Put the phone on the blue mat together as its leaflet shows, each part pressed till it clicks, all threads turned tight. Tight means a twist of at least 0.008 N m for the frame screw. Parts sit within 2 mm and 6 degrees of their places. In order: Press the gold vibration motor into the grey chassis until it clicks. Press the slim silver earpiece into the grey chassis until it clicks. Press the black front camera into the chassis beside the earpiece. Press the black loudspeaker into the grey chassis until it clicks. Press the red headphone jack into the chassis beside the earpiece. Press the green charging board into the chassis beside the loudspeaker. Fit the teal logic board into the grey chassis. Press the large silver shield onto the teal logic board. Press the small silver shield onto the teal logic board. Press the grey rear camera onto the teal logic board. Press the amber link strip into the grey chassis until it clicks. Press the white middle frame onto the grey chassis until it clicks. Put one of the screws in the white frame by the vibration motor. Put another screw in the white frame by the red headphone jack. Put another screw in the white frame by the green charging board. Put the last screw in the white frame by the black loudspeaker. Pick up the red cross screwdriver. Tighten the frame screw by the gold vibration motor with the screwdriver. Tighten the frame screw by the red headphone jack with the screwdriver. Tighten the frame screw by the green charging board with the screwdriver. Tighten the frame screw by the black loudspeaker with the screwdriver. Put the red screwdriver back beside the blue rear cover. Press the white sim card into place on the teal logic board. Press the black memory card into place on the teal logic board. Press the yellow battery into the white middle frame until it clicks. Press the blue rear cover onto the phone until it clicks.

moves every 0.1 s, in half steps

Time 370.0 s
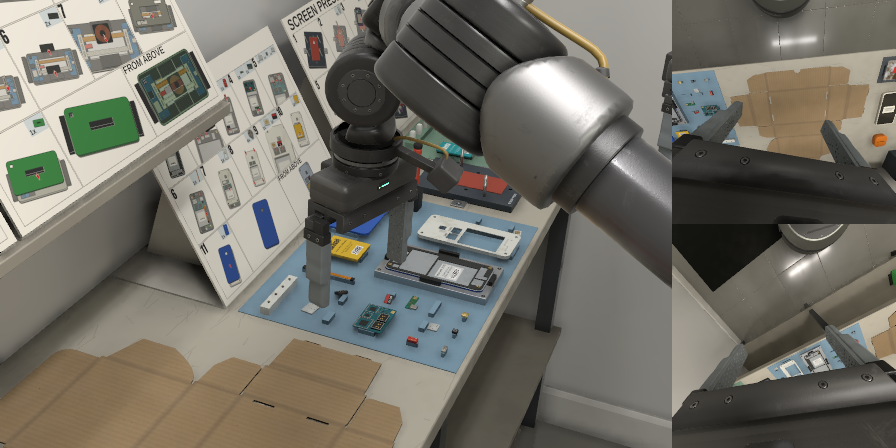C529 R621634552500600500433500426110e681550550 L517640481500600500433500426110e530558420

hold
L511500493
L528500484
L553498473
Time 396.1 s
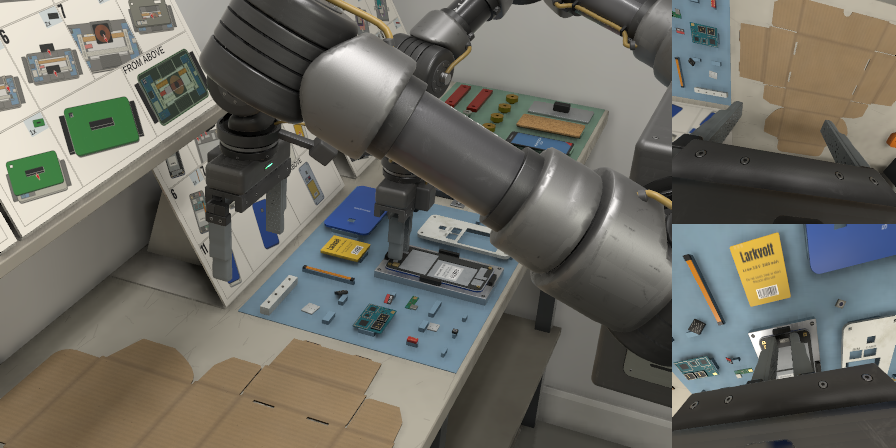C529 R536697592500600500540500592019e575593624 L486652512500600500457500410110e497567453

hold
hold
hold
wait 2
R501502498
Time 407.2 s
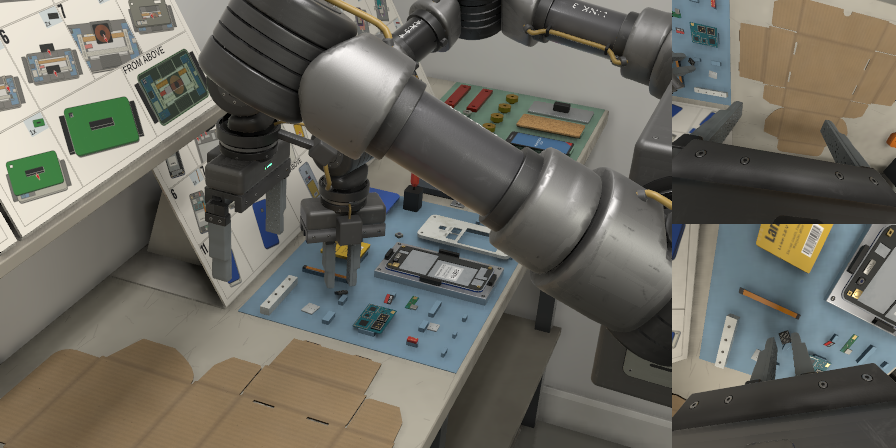C529 R514698569501600500597499524021e556600604 L486652512500600500457500410110e497567453

hold
hold
hold
hold
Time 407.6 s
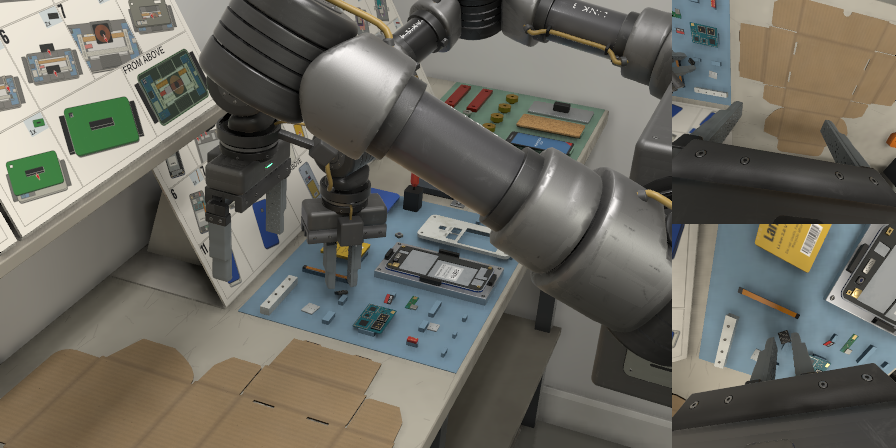C529 R514698569500600501597500524021e556600604 L486652512500600500457500410110e497567453

R499500502487494497500
R499500502472488493500
R501500506460482488500
R501502506457480486500
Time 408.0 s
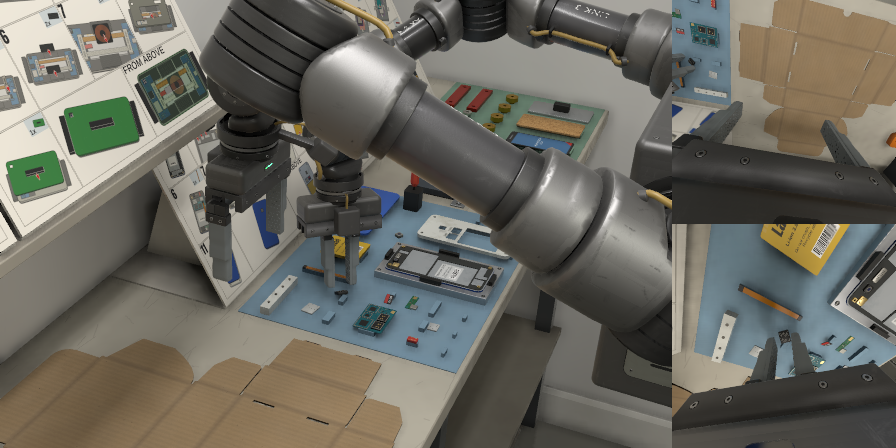C529 R514697570507598481594500533021e559602608 L486652512500600500457500410110e497567453

R500508503472486490500
R500512497
R502512494
R503510497500502500500
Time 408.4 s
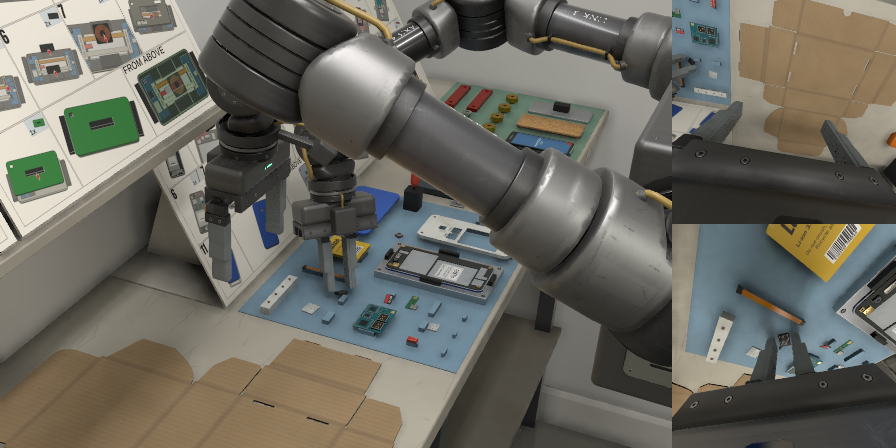C529 R514700570511596473593500537021e559606609 L486652512500600500457500410110e497567453

R501508498
hold
hold
R500500500500500500479
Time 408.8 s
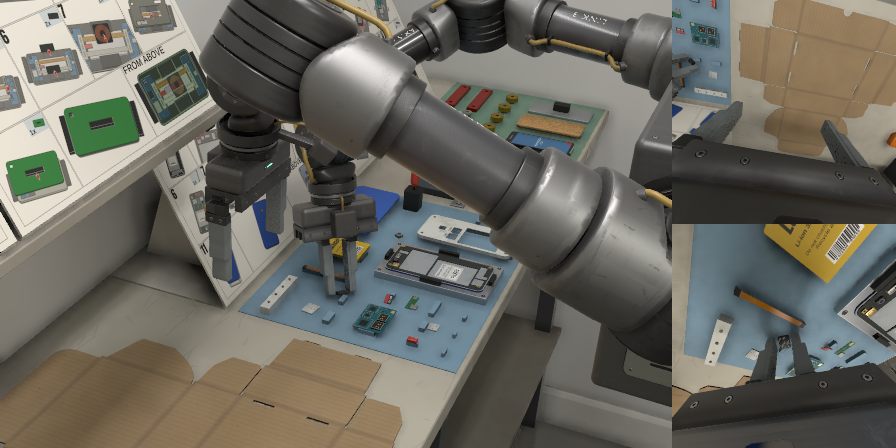C529 R514701570511596473593500537021e559607609 L486652512500600500457500410110e497567453

hold
hold
hold
hold
hold
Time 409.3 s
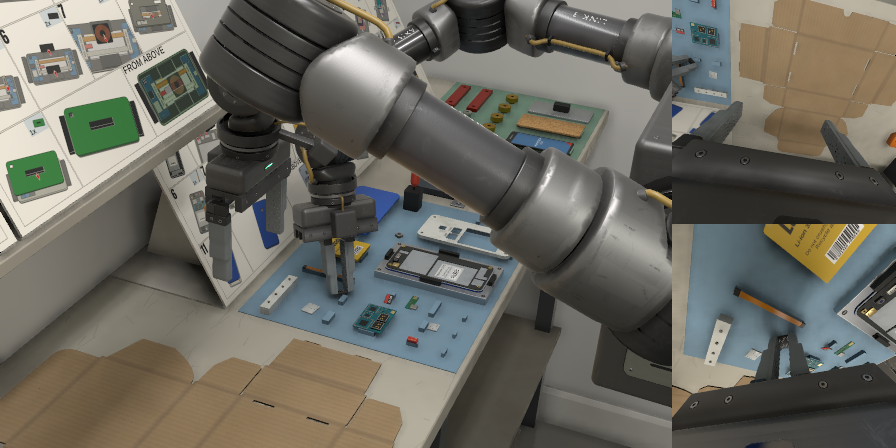C529 R514701570511595473593500537014e559607610 L486652512500600500457500410110e497567453

R500480500
R504462501502502501500
R532456505507514504500e530462533
R565464509516528506500
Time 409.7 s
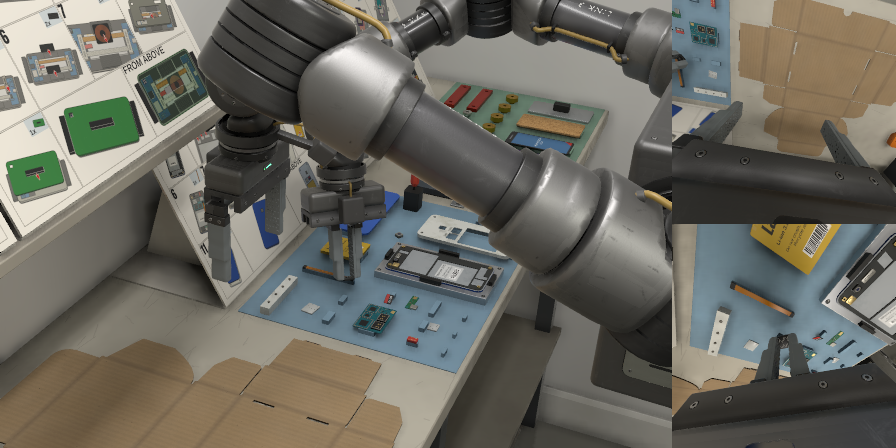C529 R518694570508597476595500530014e562602613 L486652512500600500457500410110e497567453

R589476511523540506500
R602490511526546503500
R608500511528548500500
R606500509530548498500
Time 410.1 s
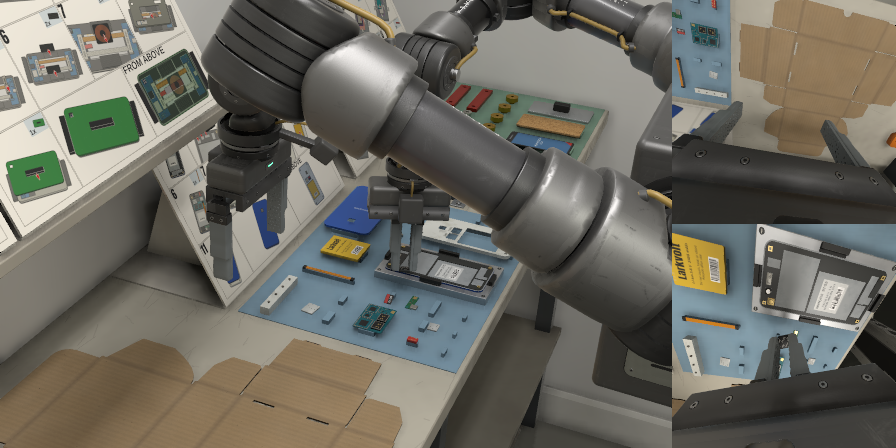C529 R539692573499600494600501498014e572599622 L486651512500600500457500410110e497567453

R606500509529548496500e493474489
R605502511529548493500e475458467
R598506510526544490500e466466456
R580512509522536489500e466488462
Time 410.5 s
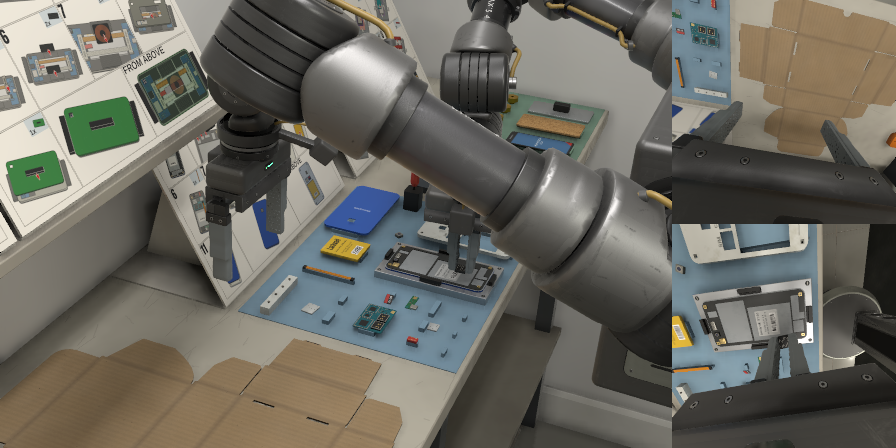C529 R559692575504599512594501467014e568592618 L486651512500600500457500410110e497567453

R547520505514522493500
R520526504505510497500
R506518502
hold
